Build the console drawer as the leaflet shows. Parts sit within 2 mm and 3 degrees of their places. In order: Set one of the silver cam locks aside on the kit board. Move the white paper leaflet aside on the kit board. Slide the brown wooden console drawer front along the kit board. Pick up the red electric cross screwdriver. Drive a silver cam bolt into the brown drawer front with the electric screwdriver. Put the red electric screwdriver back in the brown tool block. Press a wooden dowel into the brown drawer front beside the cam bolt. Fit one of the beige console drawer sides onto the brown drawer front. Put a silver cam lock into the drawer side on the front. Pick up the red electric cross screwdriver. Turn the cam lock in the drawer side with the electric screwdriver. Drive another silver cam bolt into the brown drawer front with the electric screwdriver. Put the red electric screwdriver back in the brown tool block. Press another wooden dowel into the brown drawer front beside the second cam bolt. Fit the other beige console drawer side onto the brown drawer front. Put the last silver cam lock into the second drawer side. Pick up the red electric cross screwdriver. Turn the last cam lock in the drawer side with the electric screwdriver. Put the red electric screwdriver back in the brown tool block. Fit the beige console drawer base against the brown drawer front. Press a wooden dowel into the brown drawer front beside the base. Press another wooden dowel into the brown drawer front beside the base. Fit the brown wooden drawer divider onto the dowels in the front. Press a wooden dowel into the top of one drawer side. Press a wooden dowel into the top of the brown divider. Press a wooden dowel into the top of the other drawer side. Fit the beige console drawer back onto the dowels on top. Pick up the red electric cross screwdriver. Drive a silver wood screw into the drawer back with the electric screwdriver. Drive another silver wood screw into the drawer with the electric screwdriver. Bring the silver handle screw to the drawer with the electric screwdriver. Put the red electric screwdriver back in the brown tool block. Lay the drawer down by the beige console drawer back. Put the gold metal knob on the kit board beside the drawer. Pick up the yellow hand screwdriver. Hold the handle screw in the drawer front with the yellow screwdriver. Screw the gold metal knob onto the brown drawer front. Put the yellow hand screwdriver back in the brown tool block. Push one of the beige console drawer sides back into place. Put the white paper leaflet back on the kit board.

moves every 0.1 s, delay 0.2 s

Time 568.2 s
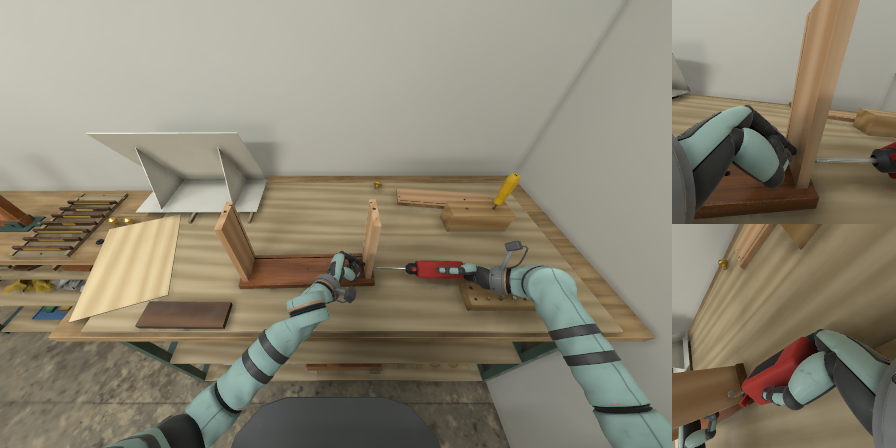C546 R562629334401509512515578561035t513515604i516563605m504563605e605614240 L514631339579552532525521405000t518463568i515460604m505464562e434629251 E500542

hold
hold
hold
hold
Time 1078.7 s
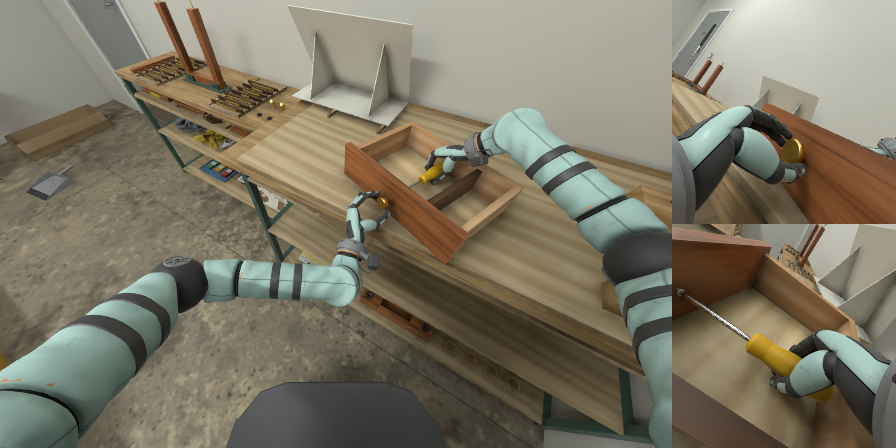C553 R561608370482597487444500583000t512532604i517545604m504541603e603572287 L523603343581500558556524421032t513484604i520439606m505438605e431596291 E500542

L499498499491500494500t500499500i500502500m500501500
L499498499t501492499i499504499m500502499
L499498499500500500500t502485496i499507498m500505498
Lt502481495i499509497m500507497
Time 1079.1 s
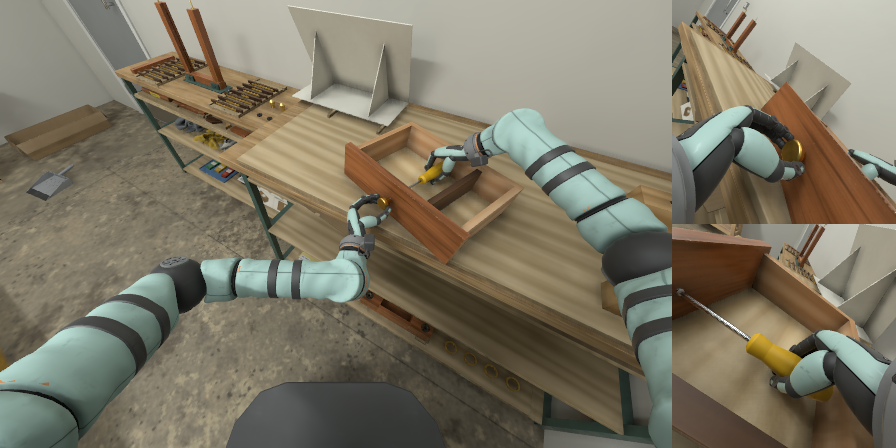C553 R561609370482597487444500583000t512532604i517545604m504541603e602572287 L524603343581500559559493419027t512482605i520442606m505442605e431596291 E500542

L499498499503500502500
L498498499519500513500t502481495i499511497m499508498
L498498499536500525500t502487497i499508498m500505499
L499498499543500531500t503486496i499509498e503494504
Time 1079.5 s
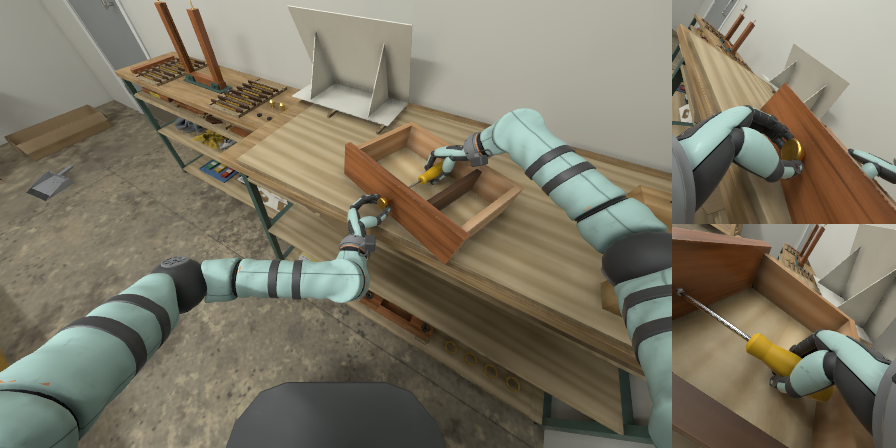C553 R561609370482597487444500583000t512532604i517545604m504541603e602572287 L524603343581500558558500419024t512480604i520443605m506444604e431596291 E500542

L499498499545500532500t503483496i498509498m500506498
L499499499545500532500t503481495i498510498m499507498
L499499498544501532500i498511497m499507497e500488509
L499498498544501532500
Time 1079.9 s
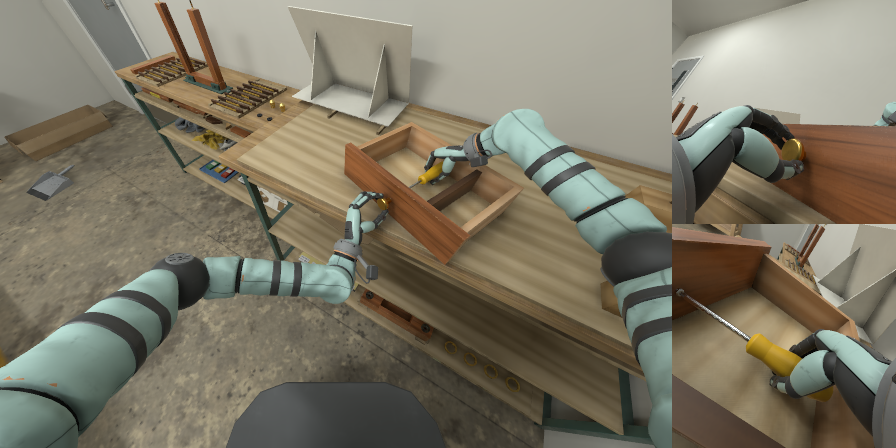C553 R561609370482597487444500583000t512532604i517544604m504541603e602572287 L524603343581500559541572444024t512480604i520443605m505444605e431595292 E500542

L499498499544501531500m500508497
L499499498544500532500e498477513
L499499498544500532500
L499499498544501532500
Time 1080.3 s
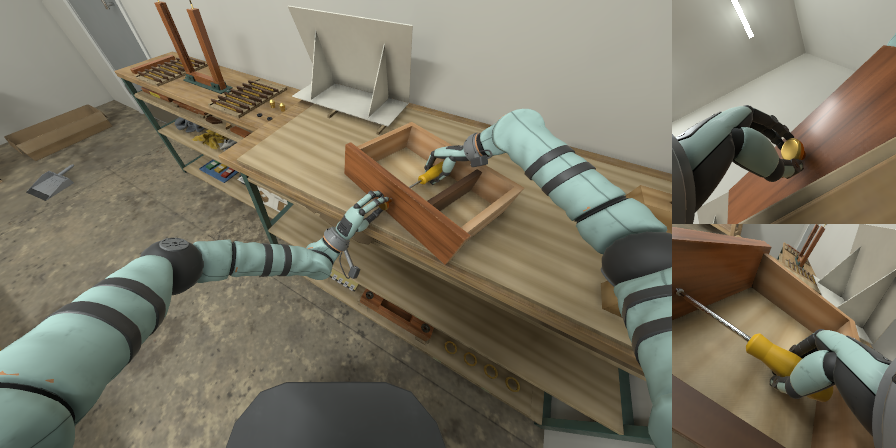C553 R561609370482597487444500583000t512532604i517544604m504541603e603572287 L524603343581500558490599514023t513479604i520442606m505443605e430586297 E500542

L499499498544501532500e493466513
L499499499544500532500
L499499499543500532500
L499499498543500532500e494457509
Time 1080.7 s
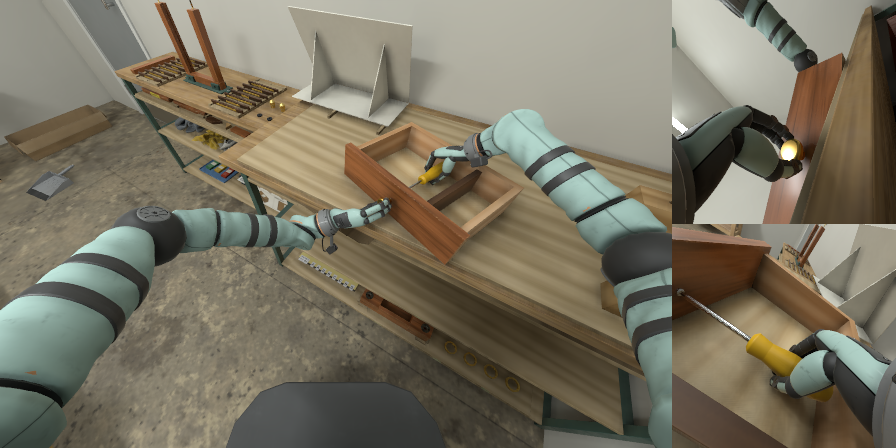C553 R561609370482597487444500583000t512532604i517545604m504541603e603572287 L524603343581499558455562564023t511478604i520442606m505443605e427576301 E500542

L499499499544500532500
L499500499544500533500
L498499499540500530500t504487497i499509498m500507498
L498499499525500519500t502495499i500503499m500502499
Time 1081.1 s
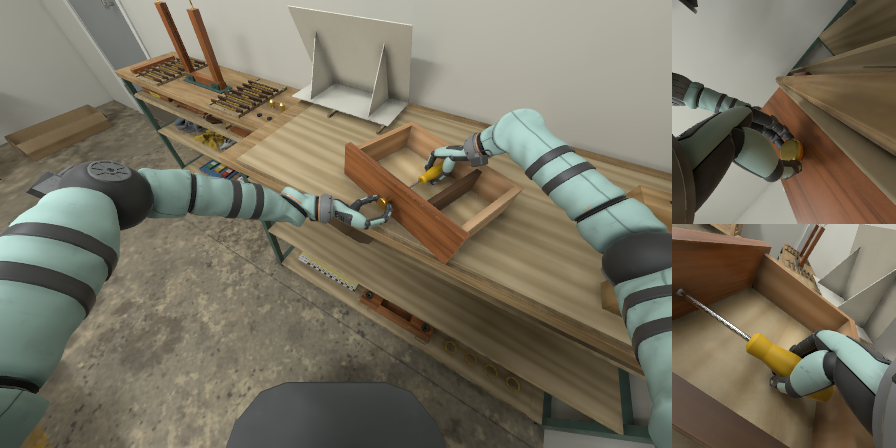C553 R561609370482597487444500583000t512532604i517545604m504541603e603572287 L524603343581499558443484580023t510479604i520442606m505443605e423558305 E500542

Lt501500500i500499500m500499500
Lt501501500i500498500m500499500
Lt501502500i500498500m500498500
Lt501502500i500497500m500499500
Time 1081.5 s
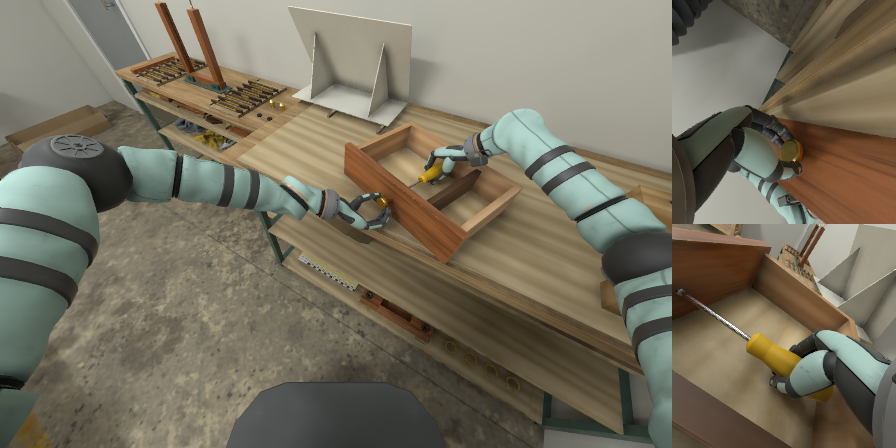C553 R561609370482597487444500583000t512532604i517545604m504541603e602572287 L523603343582500558451447569026t510480604i520441606m505441605e422549305 E500542

Lt500504500i500496500m500497500
Lt500503500
hold
Lt501501500m501500500
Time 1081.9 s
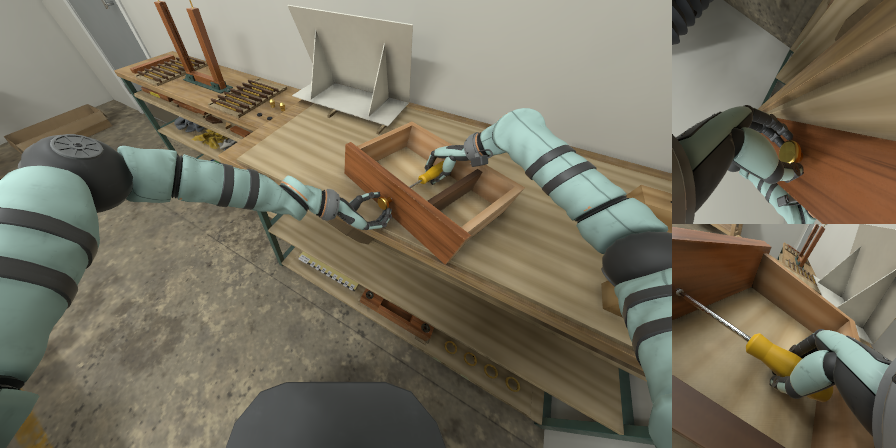C553 R561609370482597487444500583000t512532604i517545604m504541603e603572287 L523603343581501558450448570033t510483604i520438606m505438605e422549305 E500542

L499498498497500498500t502502500i500498500m501498500
L500498498482500487500e506510501
L500499498466500475500
L499499499459499470500t501501500
L498498499457500469500e508540496
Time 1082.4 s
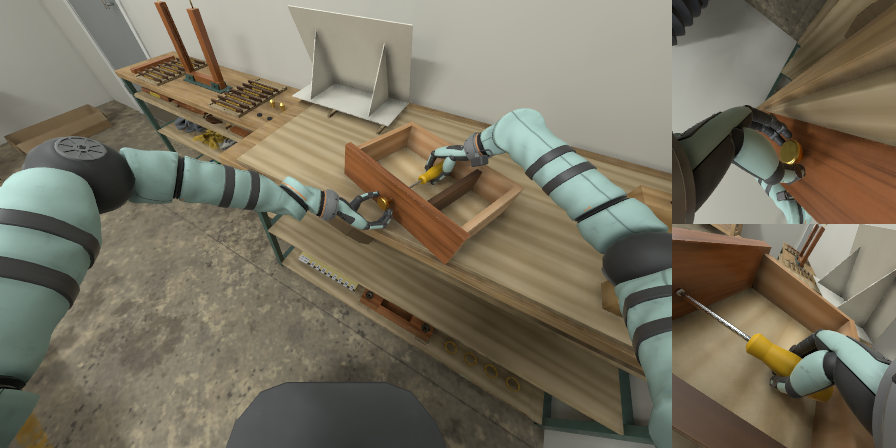C553 R561609370482597487444500583000t512532604i517545604m504541603e603572287 L524603343581501558447461575037t512485604i520435606m505436606e422551305 E500542

L498498499457500468500
L499498498458499468500
L499498498458499469500e511539490
L498498498458500469500
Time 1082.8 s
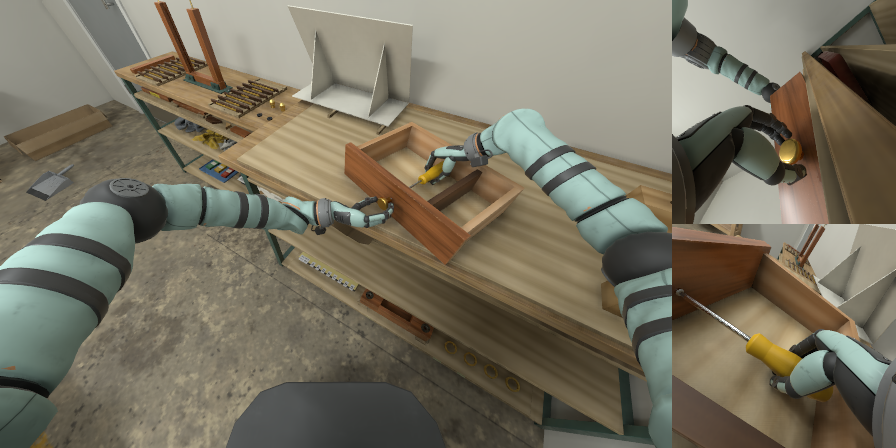C553 R561609370482598487444500583000t512532604i517545604m504541603e603572287 L524603343582501558446538575038t512486604i520435606m505435606e425567303 E500542

L499499498457500468500
L499499499457499468500e510530487
L499498499457499469500
L499498498458499469500
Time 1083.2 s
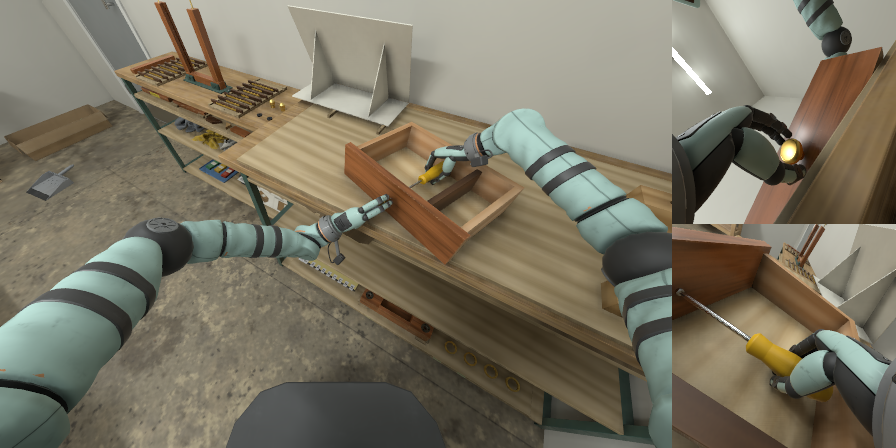C553 R561609370482597487444500583000t512532604i517545604m504541603e603572287 L524603343582501557478593530038t513486604i520435606m505435606e428582299 E500542

L499498498458499469500e506518490
L499498498457499469500
L499498498458500469500e504510493
L499498498458500469500t500497500i500504500m500503500
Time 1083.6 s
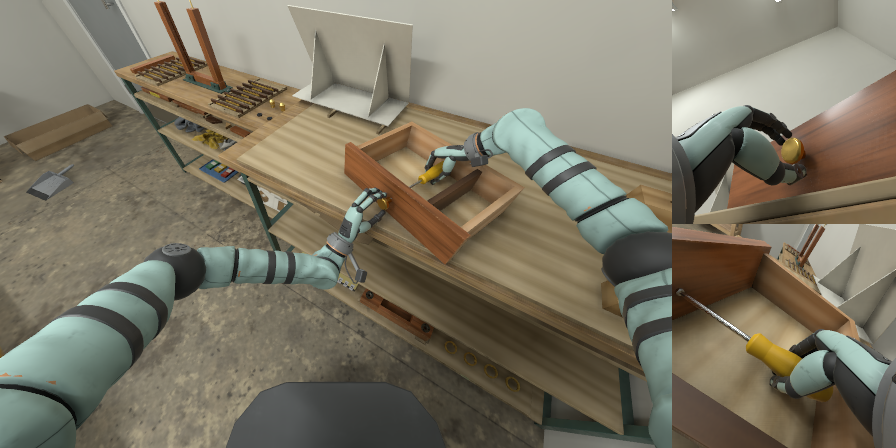C553 R561609370482597487444500583000t512532604i517545604m504541603e603572287 L523603343581500558524591466038t513486604i520435606m505435606e431592294 E500542

Rt502515495 L499498499458499469500t500495500i500506500m500506500
L499498499460499471500e501502499
L499499498469500479500t500496500i500506500m500506500
L500498499481500487500t500499500i500502500m500501500
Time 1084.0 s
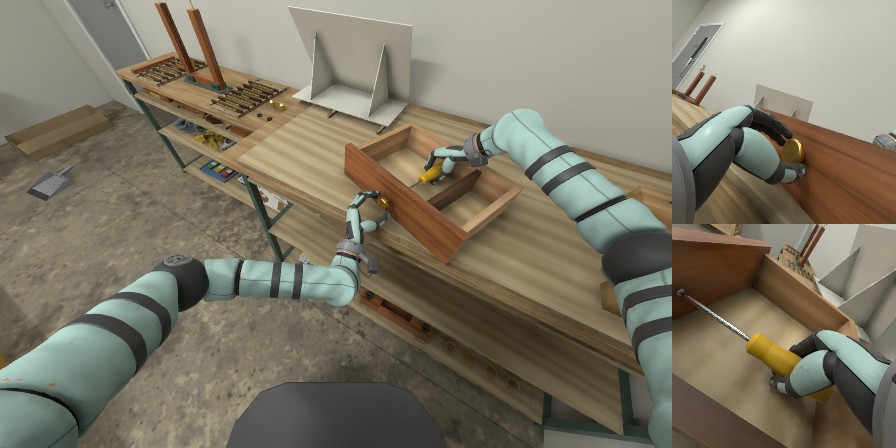C553 R561609370482597487444500583000t512532604i517545604m504541603e602572287 L523603343581499558555533423034t513484604i520438606m505438606e431596291 E500542

L499498499491500493500t501495499i499503499m500502499
Lt501488497i499505498m500504498
Lt502481495i499509498m500508497
Li499508498
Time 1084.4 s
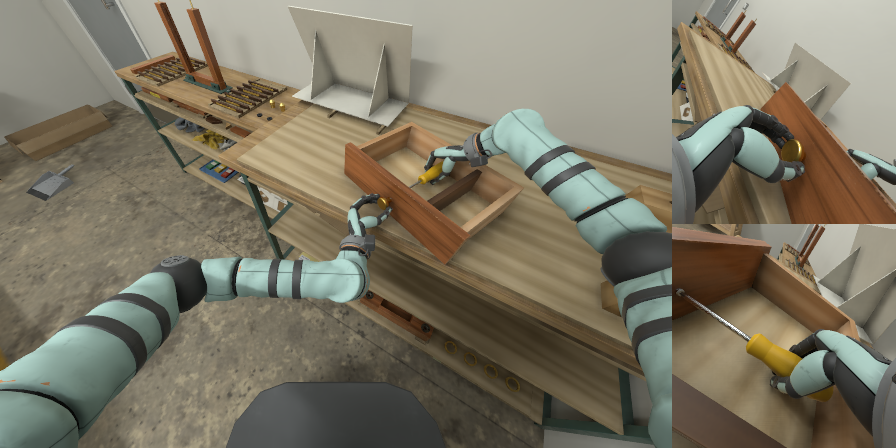C553 R561609370482597487444500583000t511532604i517545604m504541603e602572287 L524603343581500558558493419027t512482604i520442606m505442605e431596291 E500542

L498498499504500503500t502482495i499510497m499508497
L498498499519500514500
L498498499536500525500i499510498
R498498498 L499498499543500530500m500507498e503495504
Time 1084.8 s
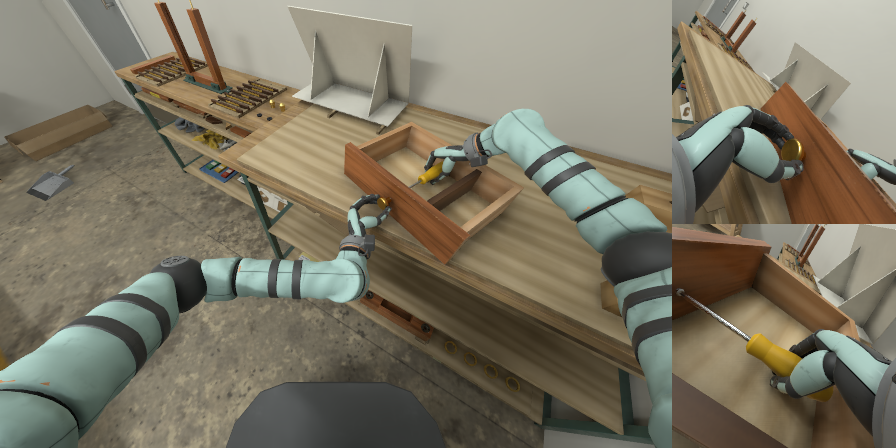C553 R561609370482597487444500583000t511532604i517545604m504541603e602572287 L524603343581500558558495419024t512480604i520443605m506444604e431596291 E500542

L499498499544500532500
L499498499545500532500
L499499498545500532500e500488508
Rt504515494i500489495 L499499498544500532500
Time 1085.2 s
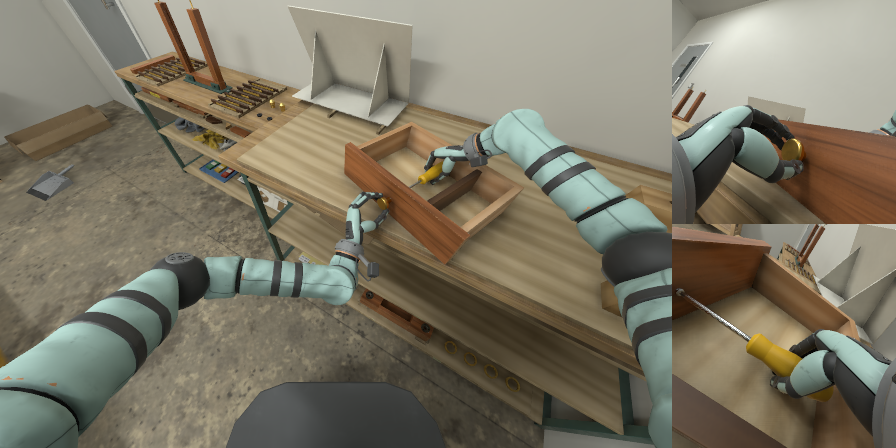C553 R561609370482597487444500583000t511532604i517545604m504541603e602572287 L524603343581500559545564437023t512480604i521443605m505444605e431594292 E500542

L499499498544501532500
L499499498544501532500e497476513
L499499499544500532500
L499499498544500532500
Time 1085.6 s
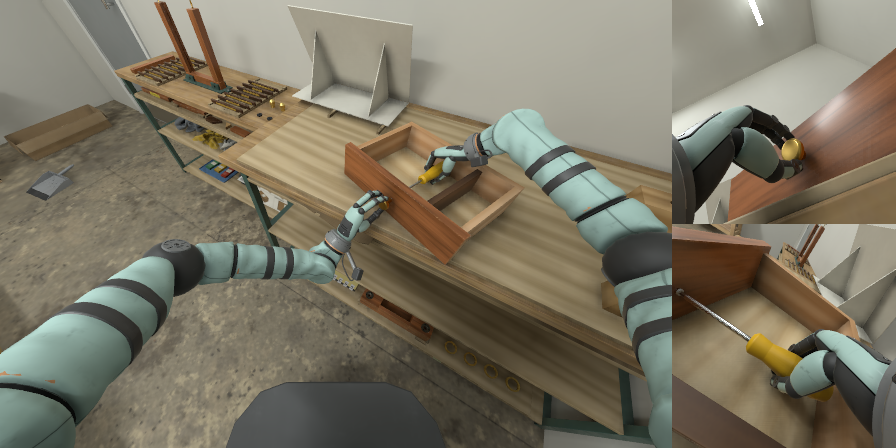C553 R561609370482597487444500583000t512533603i519544603m504541603e603572287 L524603343581499558503600497023t512479604i521442606m505444605e430589296 E500542

L499499498544500533500
L499499499544500533500e494460513
L499499499543500532500
L499500499543500532500
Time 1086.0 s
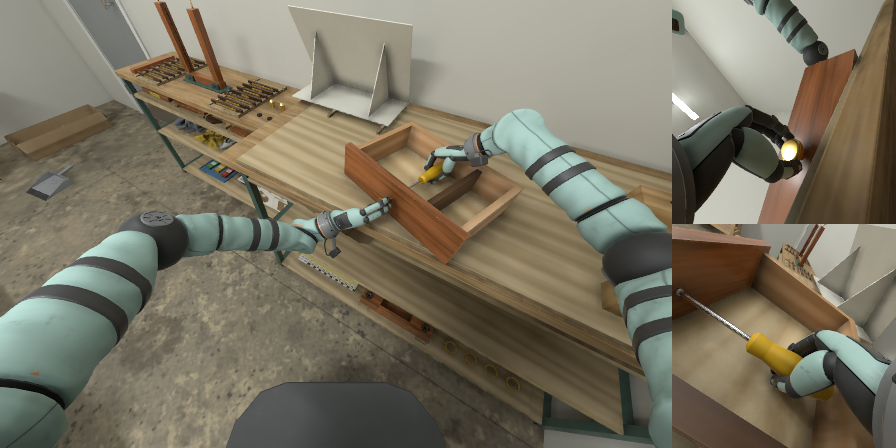C553 R561609370482597487444500583000t512534603i519543603m504541603e603572287 L524603343581499558459570558023t511479604i521442606m505443605e427576301 E500542

R498498498 L499500499544500533500t505483496i498511497m500509497
L499499499544500533500e498458504
L498499499541500530500t505487497i498508498m500507498
L498499499525499519500t501495499i500503499m500502499
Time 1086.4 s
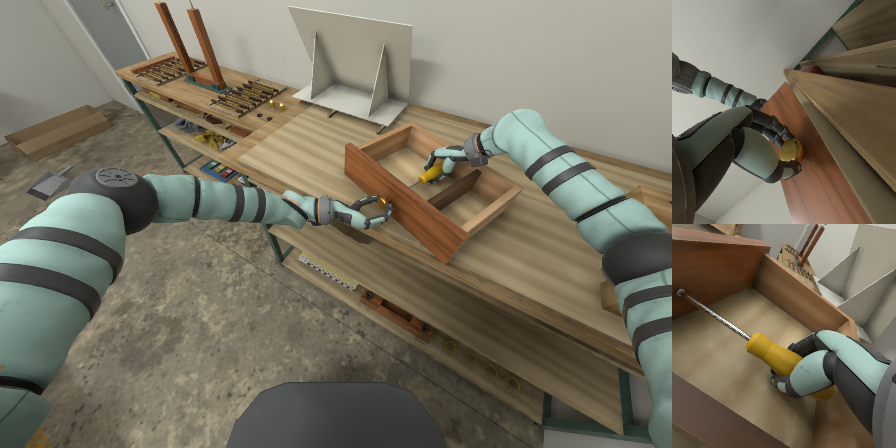C553 R561609370482597487444500583000t512534603i519543603m504541603e603572287 L524603343581499558442495581023t510479604i521443606m505443605e423558305 E500542

L498499500508499507500t499500499i501499500m500499500
Rt504513495 Lt499501499i501498500m500498500
Lt501502500i500498500m500498500
Lt501502500i500498500m500498500
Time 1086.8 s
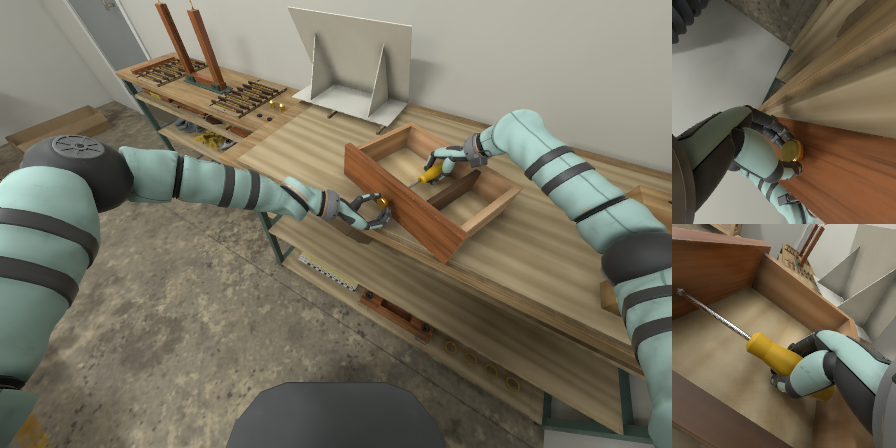C553 R561609370482597487444500583000t512534603i519543603m504541603e602572287 L523603343581500558450448569025t509480604i521442606m505442605e422549305 E500542

Lt501503500i500496500m500498500
L500498497i500497500m500498500
L500498497497500498500t500502500i500497500m500498500
L499499498482500487500t501503501i499496500m500497500
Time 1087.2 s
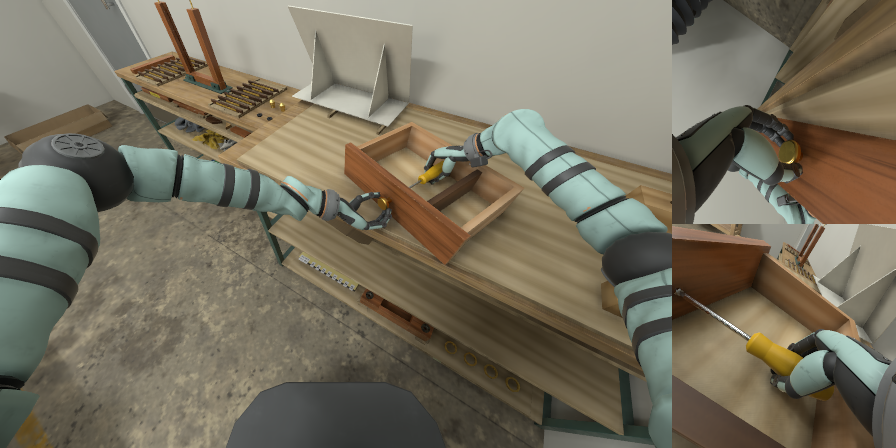C553 R561609370482597487444500583000t513534603i519543603m504541603e603572287 L523603343581500558450448570031t510482604i521439606m505438605e422549305 E500542

L499499498465500475500t502503501i499497500
L499498499458500470500i499499500e508534499
L499498498458500469500t502501500
L498498498458499468500e510542494
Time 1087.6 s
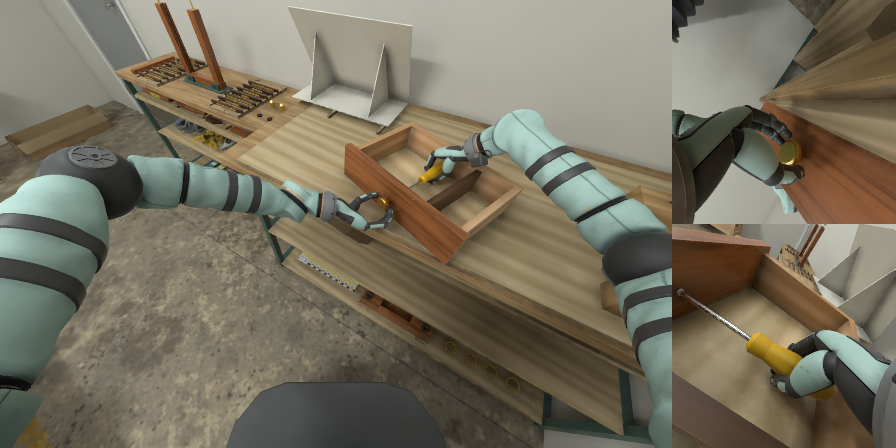C553 R561609370482597487444500583000t513534603i519543603m504541603e603572287 L524604343581501558443479580038t511486604i520435606m505435606e423554305 E500542

Rt505514495i497490496 L498498498457499468500
L499498498457500468500
L499498498457500468500
L499498499457499468500e511533488
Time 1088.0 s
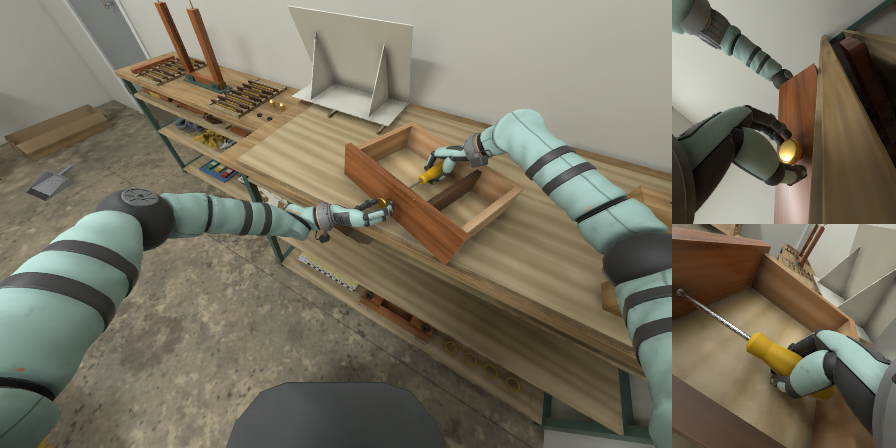C553 R561609370482597487444500583000t513534603i518544603m504541603e603572287 L524604343582501558455563563039t512487604i520435606m505435606e427575301 E500542

L499498499457499468500
L499498499457499468500
L498498498458499469500e507521489
L499499498458499469500
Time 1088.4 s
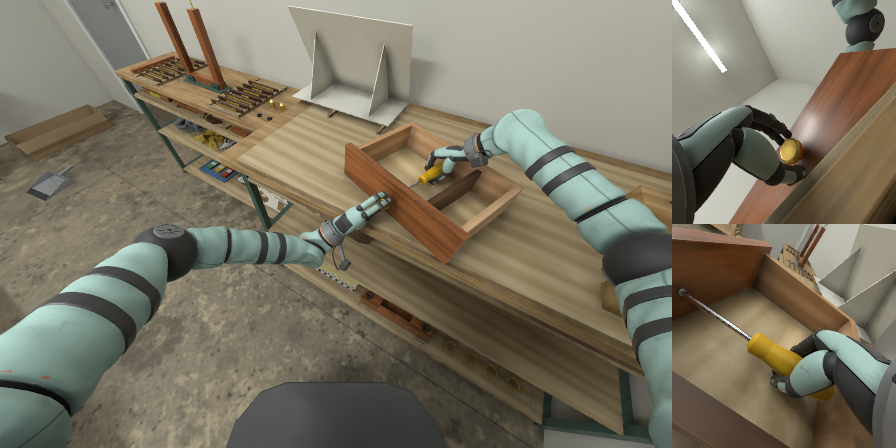C553 R561609370482597487444500583000t512534603i516544603m504541603e603572287 L524603343582501558495600506039t512487604i520435606m505435606e430588296 E500542

L499499499457500469500
L499498499457500469500e503511493
L499498498458499469500t500497500i500504500m500503500
L499499498458499469500t500492500i500506500m500505500e502505497
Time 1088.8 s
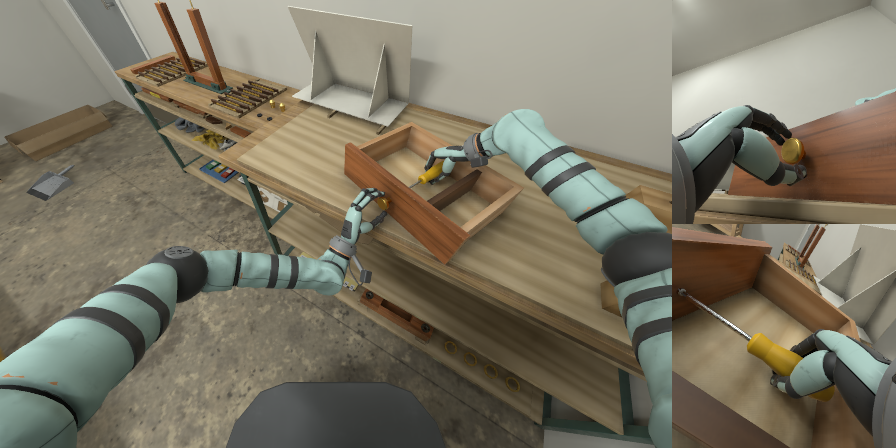C553 R561609370482598487443500582000t512534603i516544603m504541603e603572287 L524603343582500558534581452039t512487604i520435606m505435606e431593293 E500542

L499498499460500471500t500493500i500506500m500505500
L500498499470500479500t500496500i500506500m500506500
L499498499481500487500t500501500i500505500m500506500
L499498499491500493500t501497499i500503499m500502499
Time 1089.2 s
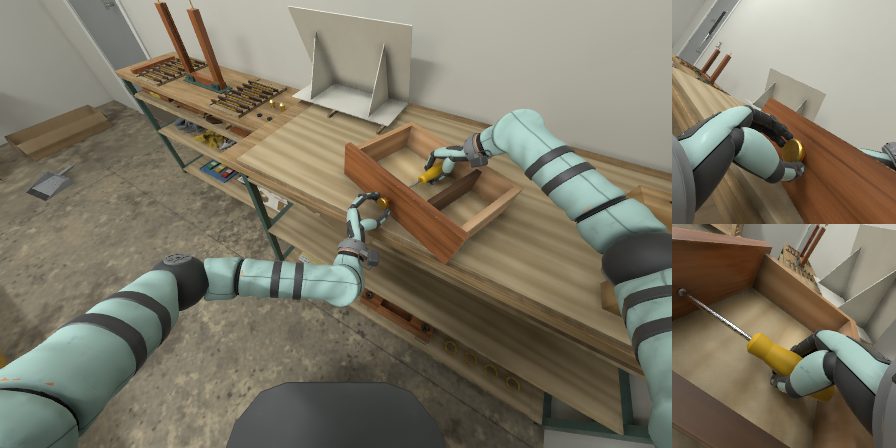C553 R561609370482597487443500582000t512534603i516544603m504541603e602572287 L524603343581499558558515420030t512482604i520440606m505439606e431595291 E500542

Lt502489497i499505498m500503498
L499498498500500500500t502481495i499507497m500505497
Lt502481495i499509497m500506497
L498498499503500503500i499510498m500507498
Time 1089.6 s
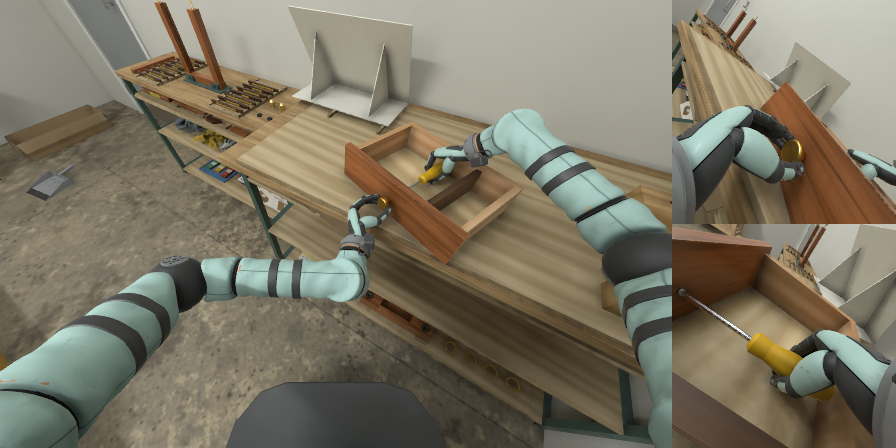C553 R561609370482597487443500582000t512534603i516544603m504541603e603572287 L524603343581499558558493419026t512481604i520443605m505443605e431596291 E500542

L498498500519500514500
Rt504514495 L498498500536500525500t502484496i499509498m500506498e504497503
L498499499543500530500t502486497i499508498m500504499
L499499499545500532500t503484496m500505498e502493505
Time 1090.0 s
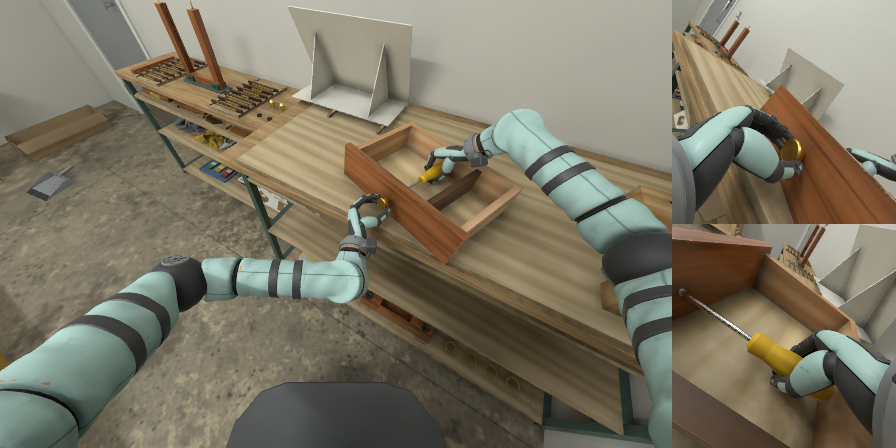C553 R561609370482598487444500583000t512534603i516544603m504541603e602572287 L524603343581500558558508419024t512480604i520443605m505444604e431596291 E500542

L499498499545500532500t503482495i498510497m500506498
L499498498545500532500t502482495
L499498498545500532500e499484510
L499499498544501532500
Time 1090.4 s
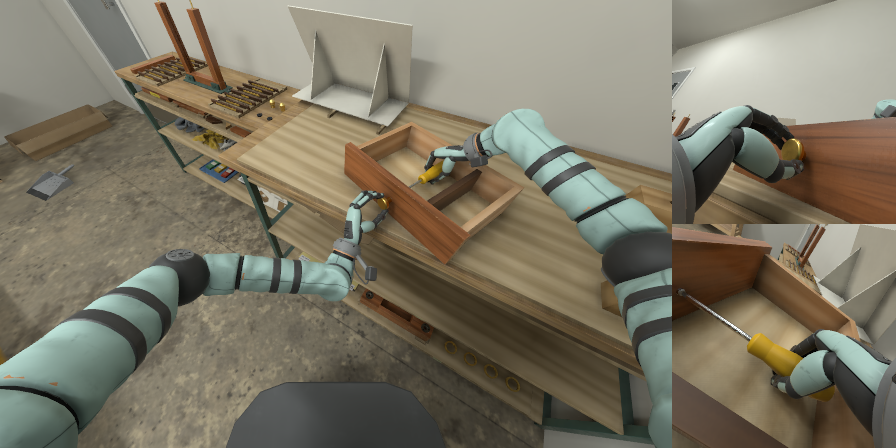C553 R561609370482598487444500583000t512534603i516544603m504541603e603572287 L524603343581500558537578449024t513480604i520443605m505444605e432593293 E500542

L499499498544501532500
L499499499544500532500e496474512
L499499498544500532500
L499499498544500532500
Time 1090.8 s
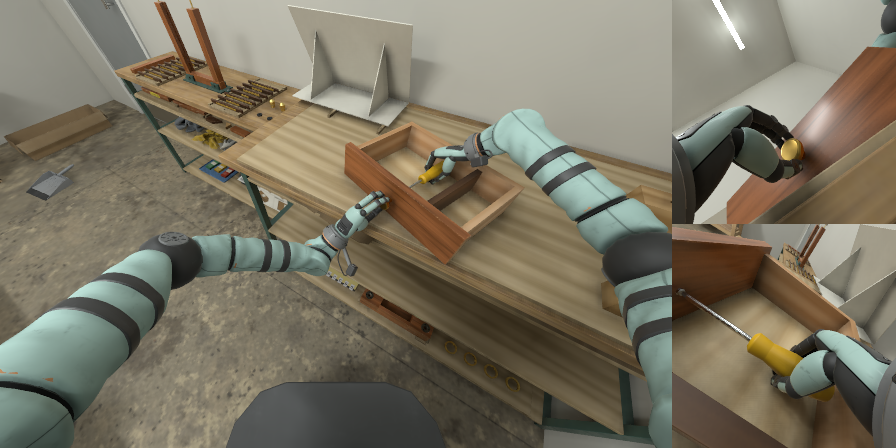C553 R561609370482598487444500583000t512534603i516544603m504541603e603572287 L524603343581500558490599514024t512479604i520442605m505443605e430585297 E500542

L499499499543501532500t503487497i499510498m500507498e494462512
L499499499543501532500t504485496i499511497m500508497
L499499499543500532500t504484496
L499499499543500532500e495458506
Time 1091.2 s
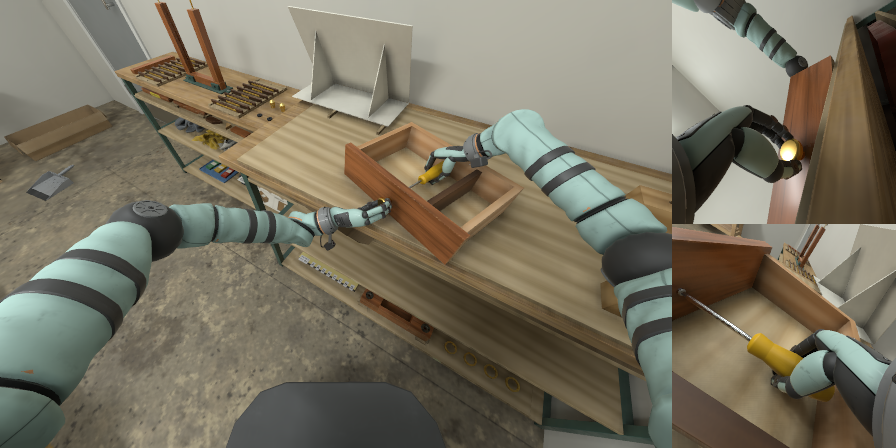C553 R561609370482598487444500583000t512534603i516544603m504541603e603572287 L524603343581500558451554569024t511478604i520442605m505442605e426571303 E500542

L499500499544500532500
L499500499541500530500t504487497i499508498m500506498
L498499499524500519500t502495499i500502499m500502499
Rt504514495i501490497 L498499499507500507500t501500500i500499500m500499500
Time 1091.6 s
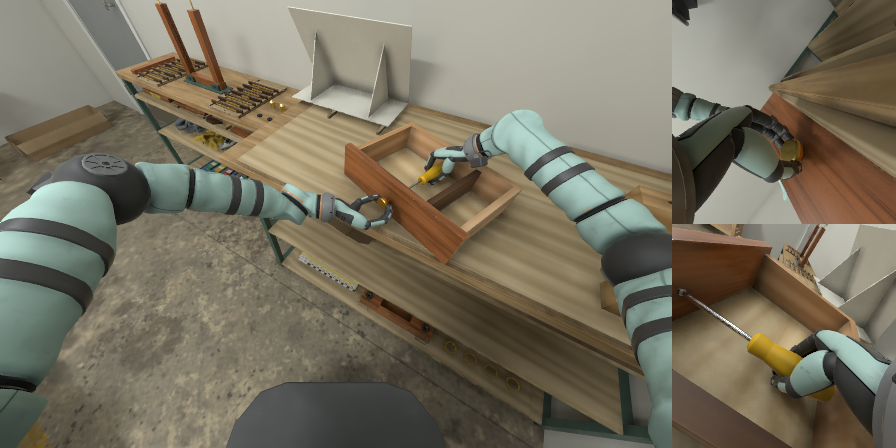C553 R561609370482597487444500583000t512534603i516544603m504541603e602572287 L524603343581500558444474578024t510479604i520443605m505443605e423553306 E500542

Lt500501500i500498500m500499500
L498499499499499499500t501502500i500498500m500498500
L499498498t501502500i500497500m500498500
Lt501503500i500497500m500498500
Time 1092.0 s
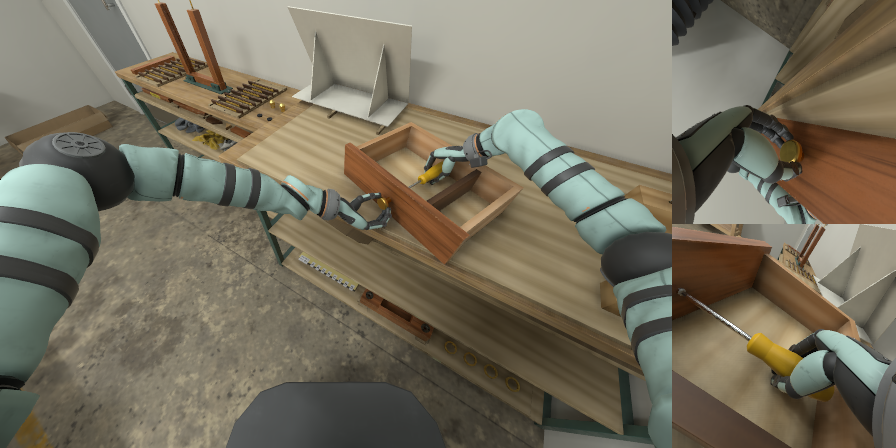C553 R561609370482597487444500583000t512534603i519545605m504541603e602572287 L524603343582501558451447570027t510481604i520441605m505441605e422548305 E500542

hold
L500498498497500498500t500503500i500498500m500498500
L500498498482500487500t501503500i500497500m500497500e507509502
L499499498466500475500t502503500
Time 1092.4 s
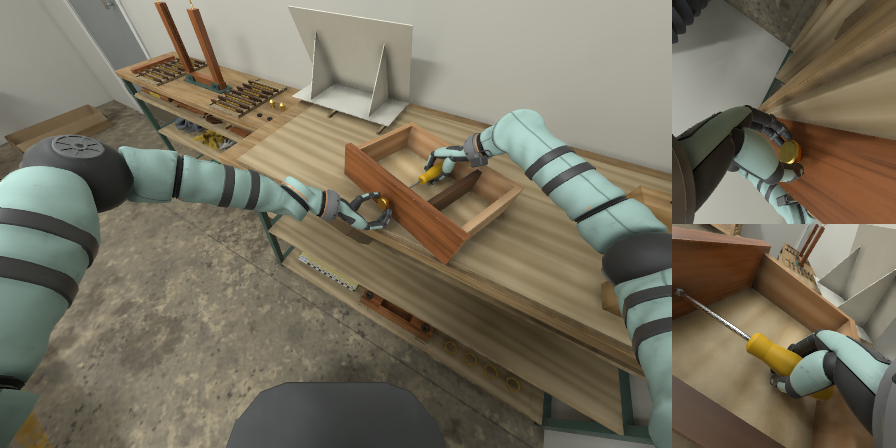C553 R561609370482597487444500583000t512534603i520545605m504541603e603572287 L524603343581500559450449570033t510484604i520438605m505438605e422549305 E500542

Rt504514495i497488494 L498499499459500470500
L499498499457500468500e510540496
L499498498457500468500
L499498498457500468500
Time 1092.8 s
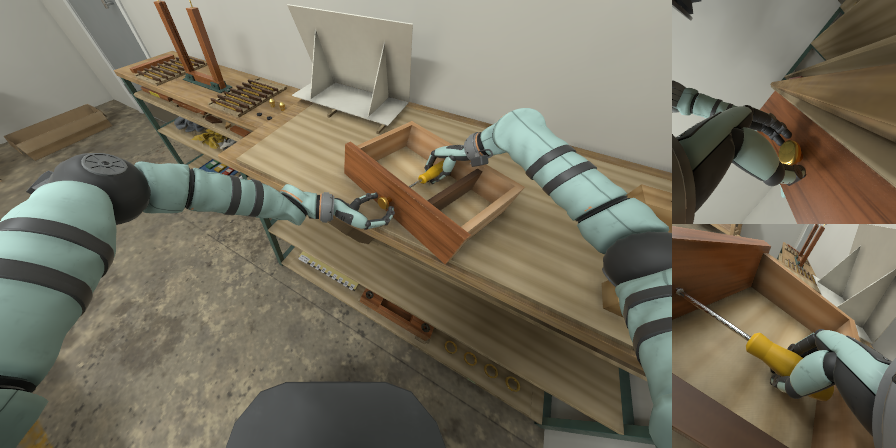C553 R561608370482597487444500583000t512534603i519545604m504541603e603572287 L524603343581501558442498581038t512486604i520435605m505435605e424557305 E500542

L499498498457500468500
Ri499491497 L498498499457499468500e511536489
L498498499457499469500
L499498498458499469500
